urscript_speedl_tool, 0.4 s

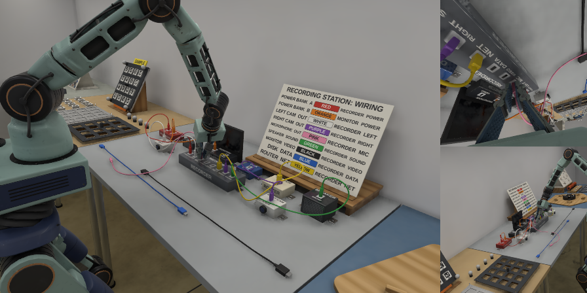R -53 462 1082, -17 81 55, -95 1 -31, 9. Base. Camera 533, 1 37 93, 100 -3 0

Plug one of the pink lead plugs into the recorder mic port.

speedl(in_tool([0.004, -0.001, 0.007, 0.00, 0.00, 0.00]), a=5)
rq_move(255)
set_base([0.000, 0.000, 0.000])
